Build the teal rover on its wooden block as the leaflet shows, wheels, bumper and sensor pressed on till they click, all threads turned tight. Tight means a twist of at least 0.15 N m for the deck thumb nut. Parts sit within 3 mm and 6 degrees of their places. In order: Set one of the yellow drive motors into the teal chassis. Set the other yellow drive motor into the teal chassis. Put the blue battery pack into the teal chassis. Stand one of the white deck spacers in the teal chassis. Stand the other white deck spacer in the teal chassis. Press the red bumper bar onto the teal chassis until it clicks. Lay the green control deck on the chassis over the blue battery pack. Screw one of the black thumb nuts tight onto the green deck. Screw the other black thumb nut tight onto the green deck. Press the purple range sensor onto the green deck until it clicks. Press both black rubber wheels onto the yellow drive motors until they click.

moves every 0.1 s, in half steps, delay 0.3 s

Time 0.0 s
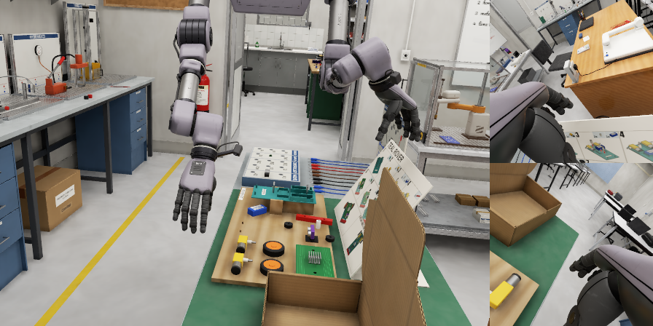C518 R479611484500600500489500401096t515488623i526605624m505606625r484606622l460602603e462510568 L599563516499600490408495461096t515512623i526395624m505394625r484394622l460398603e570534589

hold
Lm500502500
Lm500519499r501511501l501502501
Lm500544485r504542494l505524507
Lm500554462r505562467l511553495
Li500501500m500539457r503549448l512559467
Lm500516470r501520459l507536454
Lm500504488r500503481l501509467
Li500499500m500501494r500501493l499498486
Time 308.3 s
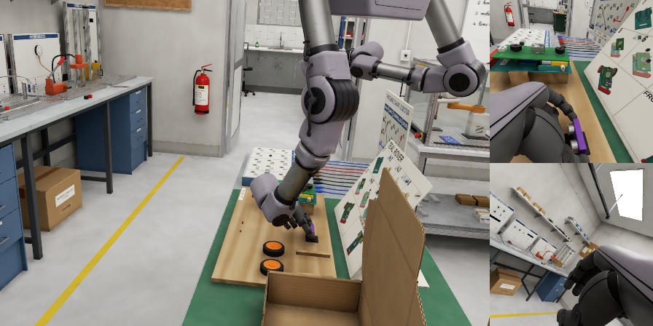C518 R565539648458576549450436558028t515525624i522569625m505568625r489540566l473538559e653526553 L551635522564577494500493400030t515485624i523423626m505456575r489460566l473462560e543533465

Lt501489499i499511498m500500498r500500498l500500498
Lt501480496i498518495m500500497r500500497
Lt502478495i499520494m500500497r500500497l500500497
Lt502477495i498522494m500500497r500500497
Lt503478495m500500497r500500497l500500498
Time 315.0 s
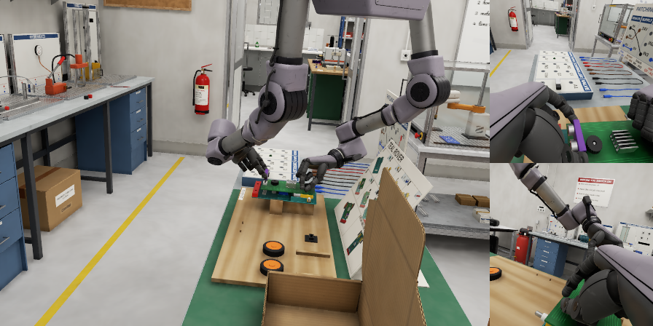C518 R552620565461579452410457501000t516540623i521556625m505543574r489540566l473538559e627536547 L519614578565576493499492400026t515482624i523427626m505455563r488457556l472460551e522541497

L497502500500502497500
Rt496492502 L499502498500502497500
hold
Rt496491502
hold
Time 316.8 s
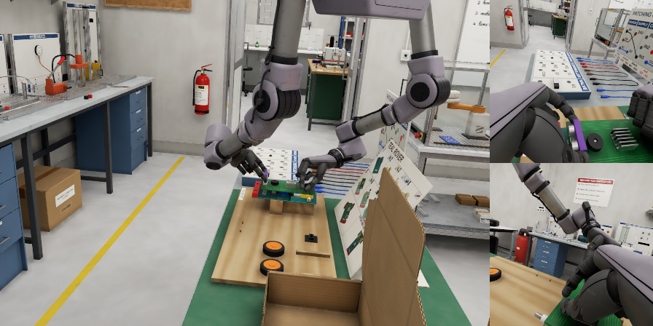C518 R552620565461579452410456501000t516539624i521556625m505543574r489540566l473538559e627536547 L519616578568573492496493400026t516482624i523427626m505455563r488457556l472460551e518541500

hold
Rt494487502
hold
Rt494486502
L500502500
L500508500501500502500
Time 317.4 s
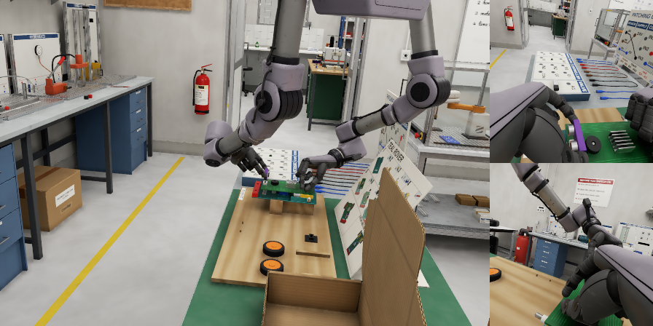C518 R552619565461579452410456502000t515538624i521556625m505543574r489540566l473538559e627536547 L519614578568573492497493400026t515482624i523427626m505455563r488457556l472460551e519541499

L500510500
L502512499
Rt495486502 L501508502
L501506502
hold
L502504499
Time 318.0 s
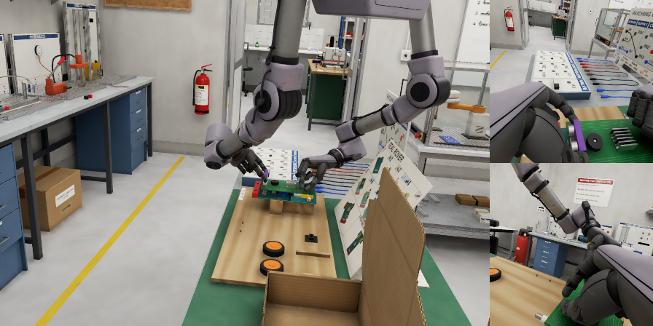C518 R552619565461579452410456502000t515538624i521556625m505543574r489540566l473538559e627536547 L519616578568573493497493400026t515482624i523427626m505455563r488457556l472460551e519541499

Lt501478495
hold
L503502500
L503494500
Rt495487503 L502484499
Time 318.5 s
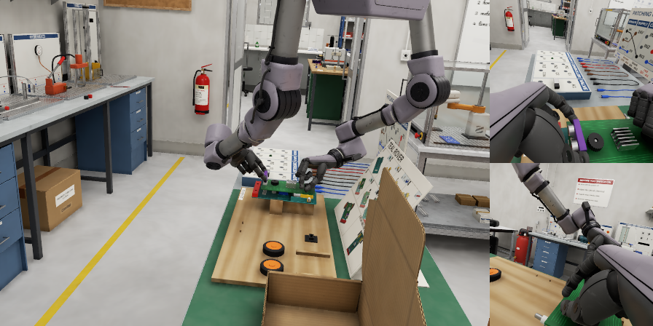C518 R551619565461579452410456502000t515538624i521556625m505543574r489540566l473538559e627536547 L519616578568573493497493400026t516482624i523427626m505455563r488457556l472460551e519541500

L502486499
hold
hold
L500498500
Lt505478495
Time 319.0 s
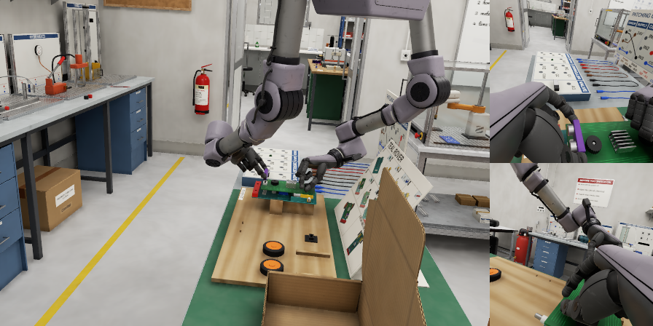C518 R552619565461579452410456502000t515538624i521556625m505543574r489540566l473538559e627536547 L519614578567574493497493400025t513482624i523428626m505455563r488457556l472460551e520541498

L500500500
hold
L500502500
L501504502500498503500
L501506502498496504500
L503504500
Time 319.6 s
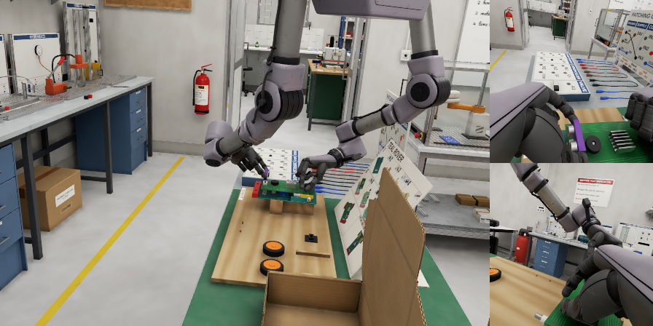C518 R552619565461579452410456502000t515538624i521556625m505543574r489540566l473538559e627536547 L519614578567573493497493400026t514482624i523427626m505455563r488457556l472460551e520541498

Rt494486502 L500502500498498501500
hold
hold
hold
L502500499
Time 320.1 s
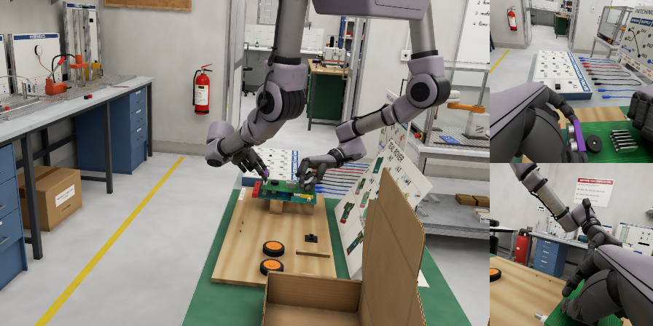C518 R552619565461579452410456502000t515538624i521556625m505543574r489540566l473538559e627536547 L519615578566575493499492400026t514482624i523427626m505455563r488457556l472460551e521541498

hold
L503506500
L503510500
Rt495486501 L500510500
L500506500
L502506499
R503506500
hold
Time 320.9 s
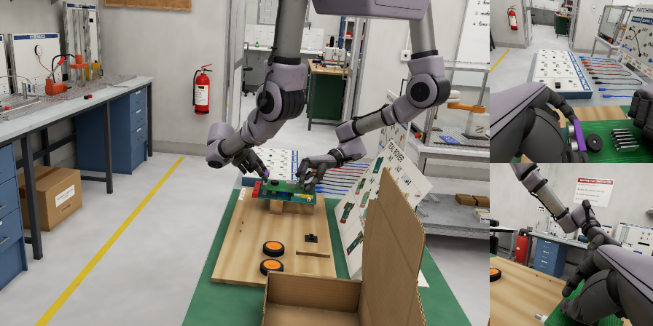C518 R551619565461579452410456502000t515538624i521556625m505543574r489540566l473538559e627536547 L519616578566575493499492400026t516482624i523428626m505455563r488457556l472460551e520541499

Rt495487503
Rt495488503 L503504498
L502494499
L502486499
Rt495488502 L500486500
hold
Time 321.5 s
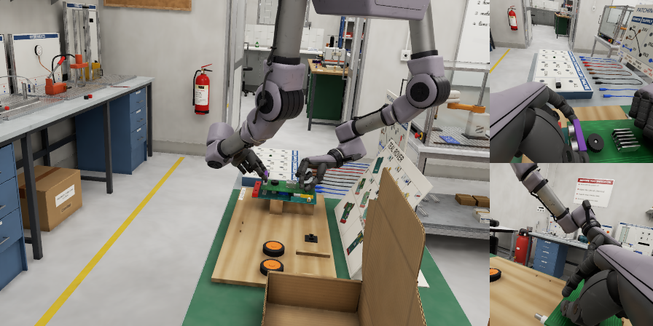C518 R551619565461579452410456502000t515537624i521556625m505543574r489540566l473538559e627536547 L519616578566575493499492400026t516482624i523428626m505455563r488457556l472460551e520541498

hold
Rt495489503
hold
L500502500502500499500
L500502500502500496500
L500504500
L500504500499502496500
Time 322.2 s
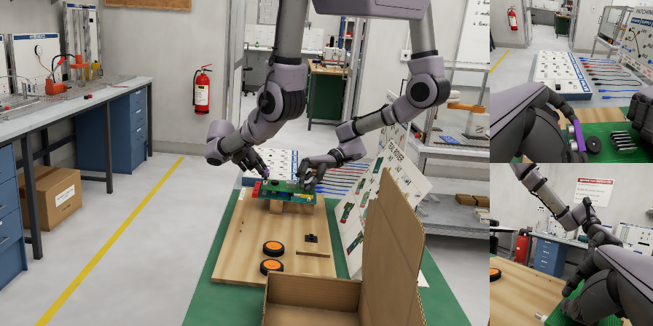C518 R552619565461579452410456502000t515538624i521556625m505543574r489540566l473538559e627536547 L519614578566575493499492400026t515482624i523427626m505455563r488457556l472460551e521541497

L499504498501502494500
Rt495487501 L499504498
L500506497500500497500
L500510500
Rt495487502 L501510502
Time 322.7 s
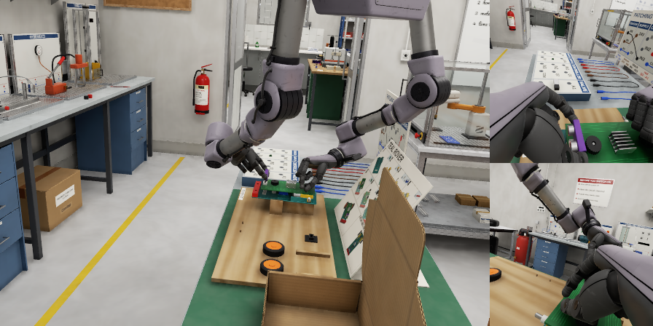C518 R552619565461579452410456501000t515539625i521556625m505543574r489540566l473538559e627536547 L519615578569572493498493400026t515482624i523427626m505455563r488457556l472460551e519541499

L501506502
L502506499
hold
Rt495488503
hold
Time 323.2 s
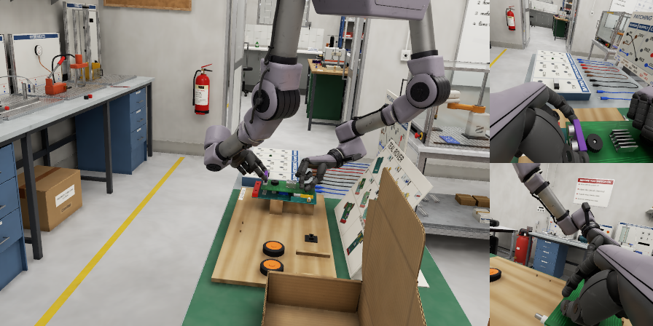C518 R551619565461579452410456502000t515538624i521556625m505543574r489540566l473538559e627536547 L519616578570571493498493400026t516482624i523428626m505455563r488457556l472460551e518541500

Rt495489503 L504502499
L504492499
Rt495488502 L503484498
L502486499
hold
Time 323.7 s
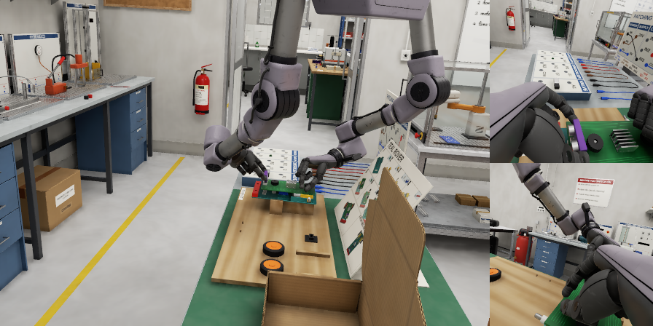C518 R552619565461579452410456502000t515538624i521556625m505543574r489540566l473538559e627536547 L519616578570571493498493400026t516482624i523428626m505455563r488457556l472460551e518541500

L500498500
Rt495487502
hold
L498504501
L498508501501502502500
L498510501
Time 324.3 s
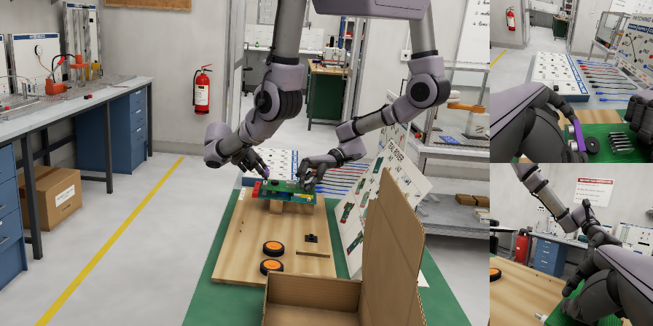C518 R552619565461579452410456502000t515538624i521556625m505543574r489540566l473538559e627536547 L519614578570571493498493400026t515482624i523427626m505455563r488457556l472460551e519541499

L500512500
Rt495486501 L500510500
L500506500
hold
L503504500
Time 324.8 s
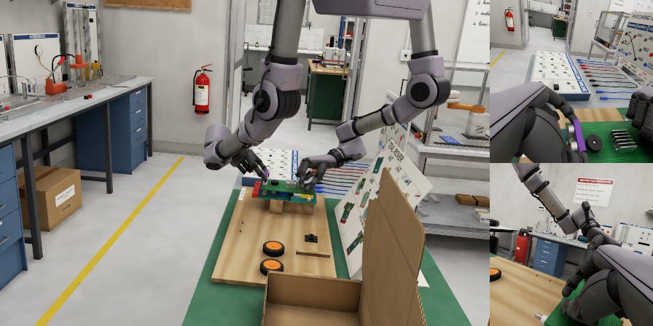C518 R552619565461579452410456502000t515538624i521556625m505543574r489540566l473538559e627536547 L519616578569572493497494400026t515482624i523427626m505455563r488457556l472460551e518541500

hold
Rt495488503
Rt495489503 L503502498
L503492498t501478495
L502484499
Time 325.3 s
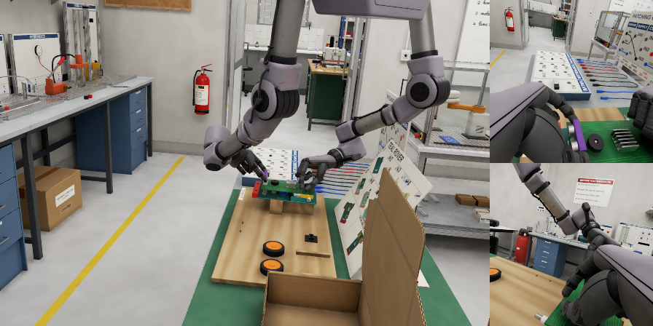C518 R551620565461579452410456502000t515537623i521556625m505543574r489540566l473538559e627536547 L519616578569572493497494400026t516482624i523428626m505455563r488457556l472460551e518541500

L500486500
L500494500
hold
Lt505478495
R503504500t495489502
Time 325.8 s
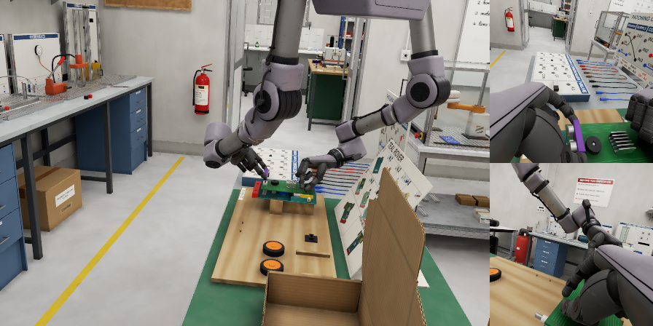C518 R552619565461579452410456502000t515538624i521556625m505543574r489540566l473538559e627536547 L519614578569572493497494400025t513482624i523428626m505455563r488457556l472460551e519541499

R503490500
R502472503
R501458512497502492500
R501456522492504483500t503504499
R500468533489506476500t504509499
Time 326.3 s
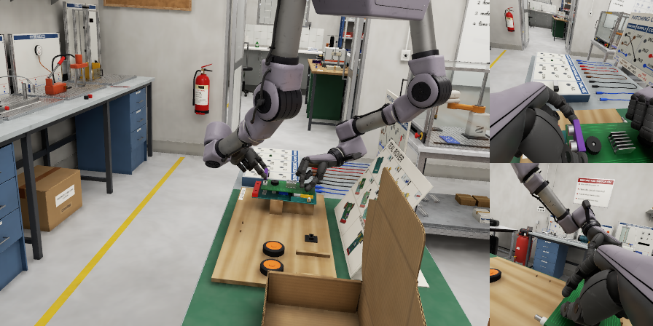C518 R552617565461579452410457501005t511529626i521556625m505543574r489540566l473538559e628536545 L519614578569572493497494400025t514482624i523427626m505455563r488457556l472460551e519541499

R502486539487506470500
R500500543487506470500t502505499
R501506544486508468500
R501516542486508468500
R502524539488506471500
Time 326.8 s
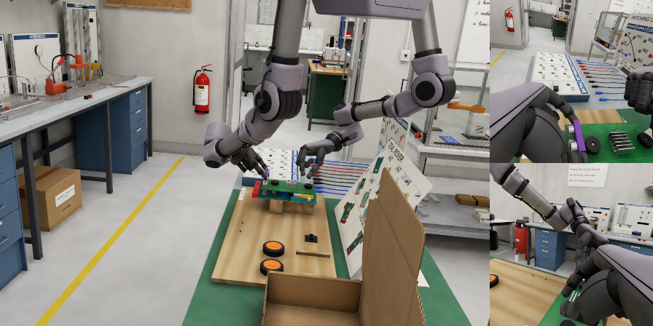C518 R553610573477581446403478509000t514536625i521556625m505543574r489540566l473538559e628536545 L519614578569572493497494400025t514482624i523427626m505455563r488457556l472460551e519541499

R499536528493504480500
R501542514496502488500
R501538504
R500526500
R500514500
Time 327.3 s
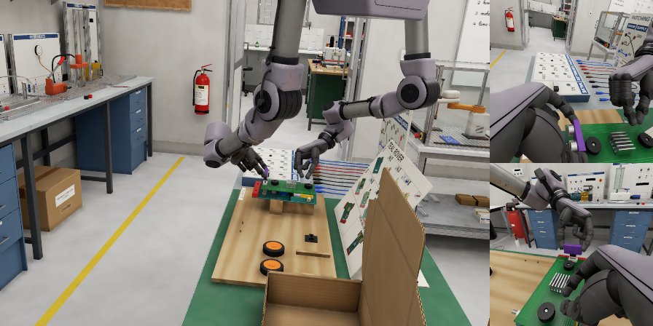C518 R553617581490579440401499515000t515537624i521556625m505543574r489540566l473538559e622538552 L519614578569572493497494400025t514482624i523427626m505455563r488457556l472460551e519541499

hold
hold
Rt497499500
Rt496499500
L500502500497500500500
Rt495499500 L498504501496498501500
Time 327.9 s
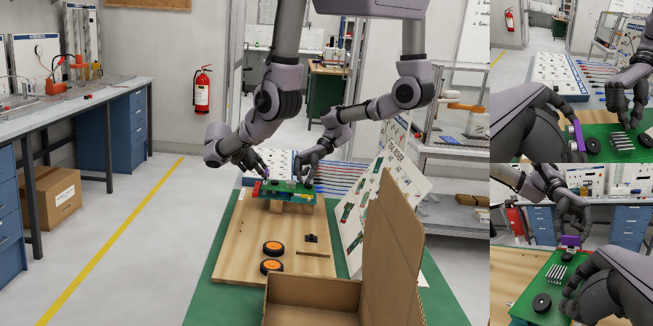C518 R554621582491579439401501515000t517538624i521556625m505543574r489540566l473538559e620539554 L519614578569572493497494400025t514482624i523427626m505455563r488457556l472460551e519541499

Rt495499501 L500504503t505478495
L500506500497500502500
Rt495499500 L500508500
Rt494499500 L500510500
L500508500
Rt494499500 L500506500
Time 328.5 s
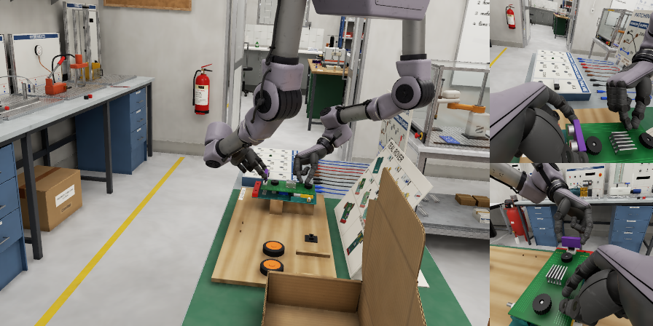C518 R553621582491579439401501515000t517538625i521556625m505543574r489540566l473538559e620539554 L519615578568572491497491400026t515482624i523427626m505455563r488457556l472460551e519541500

Rt494499500
Rt493499500
hold
Lt501477495
Rt493498500
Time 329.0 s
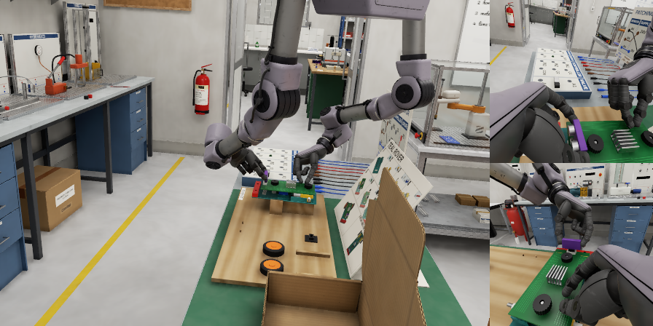C518 R553620582491579439401501515000t516538625i521556625m505543574r489540566l473538559e620539554 L519616579569572492497491400026t517482624i523428626m505455563r488457556l472460551e518541501

L502500499
L500498500500500503500
L500498500
Rt492498499 L502498499501500504500
L502498499502500506500
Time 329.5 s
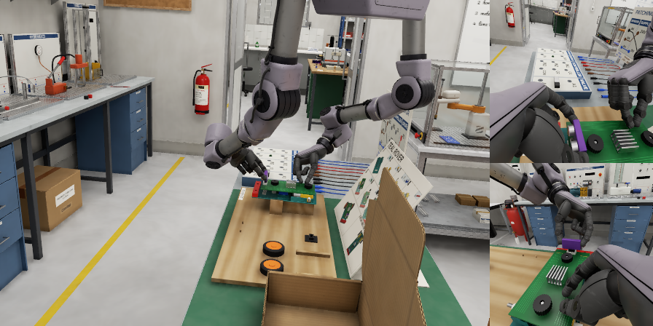C518 R553620582491579439401501515000t516538625i521556625m505543574r489540566l473538559e620539554 L519616578568573491497491400026t515482624i523428626m505455563r488457556l472460551e518541500

L502498499502500506500
L502498499501500504500
L502498499501500504500
hold
hold
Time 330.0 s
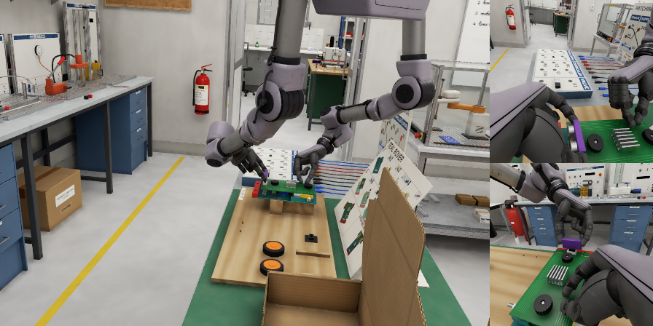C518 R553620582491579439401501515000t515537624i521556625m505543574r489540566l473538559e620539554 L519616578565576492498491400026t514482624i523428626m505455563r488457556l472460551e521541498

Rt493498500 L498500501
Rt493498501
hold
Rt492498501
L499502498
hold
L498504501
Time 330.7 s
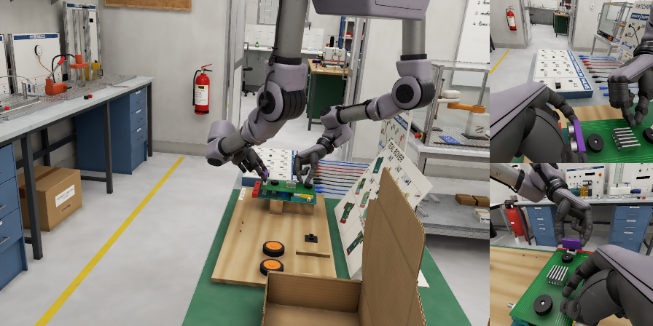C518 R553620582491579439401501515000t515537625i521556625m505543574r489540566l473538559e620539554 L519615578564576492498492400026t514482624i523428626m505455563r488457556l472460551e521541498

Lt505478495i498522493
L500504500
Rt492498499
L500502500
hold
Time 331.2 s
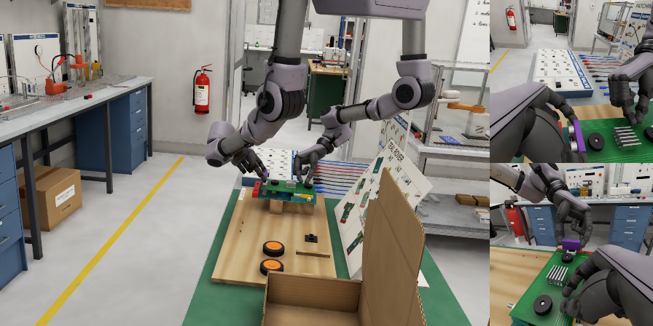C518 R553620582491579439401501515000t515538625i521556625m505543574r489540566l473538559e620539554 L519616578564576492498492400026t515482624i523428626m505455563r488457556l472460551e520541499

hold
hold
L500508500
L500514500
Rt493497500 L500518500
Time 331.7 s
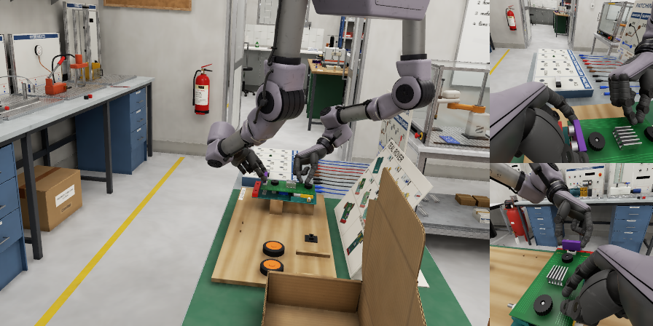C518 R553620582491579439401501515000t515537624i521556625m505543574r489540566l473538559e620539554 L519617578564576492498492400026t515482624i523428626m505455563r488457556l472460551e520541499

L502522499
L502524496t500476496i498519495
L502522496
Rt493498500 Li498520494
hold
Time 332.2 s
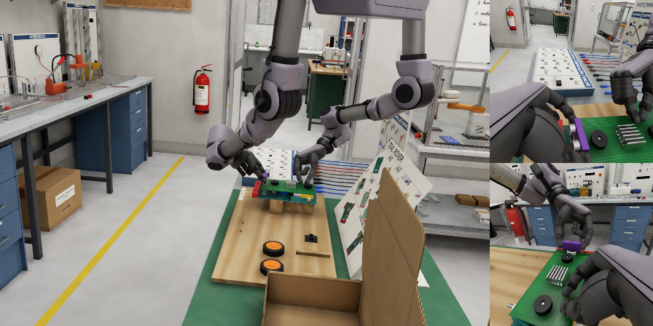C518 R553620582491579439401501515000t515537624i521556625m505543574r489540566l473538559e620539554 L519619579564576492498492400027t518484624i523430625m505455563r488457556l472460551e519541500

L505504496
L504496495
L502492496
L502490499
hold
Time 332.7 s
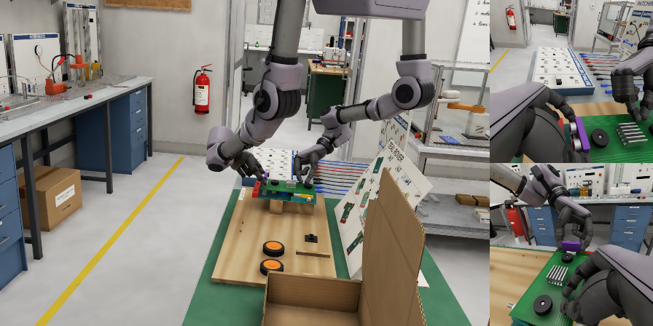C518 R553620582491579439401501515000t515537624i521556625m505543574r489540566l473538559e620539554 L519619579564576492498492400027t517484625i523429625m505455563r488457556l472460551e519541500

hold
L500496500
Lt503477495
Rt493499500
hold
L500496500
hold
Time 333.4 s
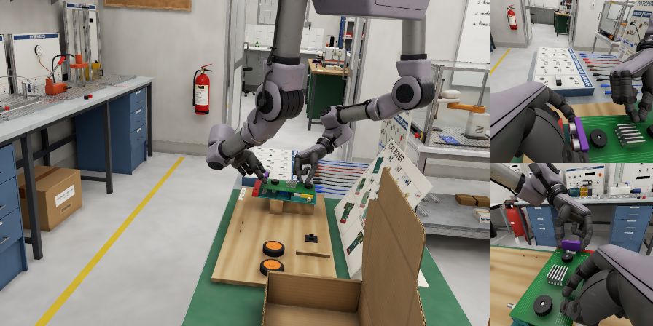C518 R553620582491579439401501515000t515537624i521556625m505543574r489540566l473538559e620539554 L519618578564577492498492400026t516483625i523429625m505455563r488457556l472460551e520541499

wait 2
L500500500
L500504500t503482497i498516496
Lt501494499i499506499
Lt500501500i500499500
hold
Rt493499500
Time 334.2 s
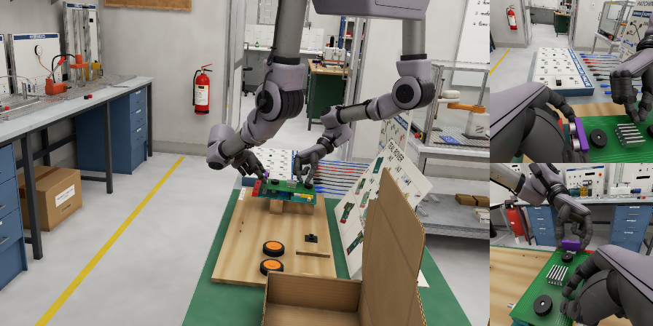C518 R553620582491579439401501515000t515537624i521556625m505543574r489540566l473538559e620539554 L519619578564577492498492400027t516483625i523428625m505455563r488457556l472460551e520541500

Lt501500500i500499500
Lt501503500i500497500
Lt501506500i501492500m500501503r500501503l500501502
Lt500506499i501492500m500500506r500501505l500501504
Lt499503500m500500506r500501505l500501504
Lt499500500m500500506r500501505l500501505
